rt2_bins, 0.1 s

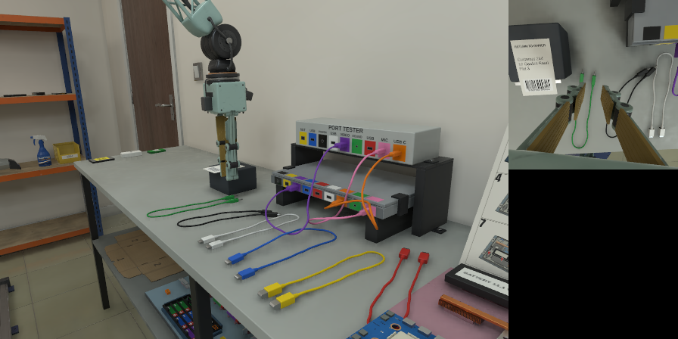R 766 -96 101, 0 0 -100, -19 -98 0, 36. Camera 268 -917 343, 56 79 -25, 81 -59 -4

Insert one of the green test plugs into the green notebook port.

0 128 128 115 128 128 128 229
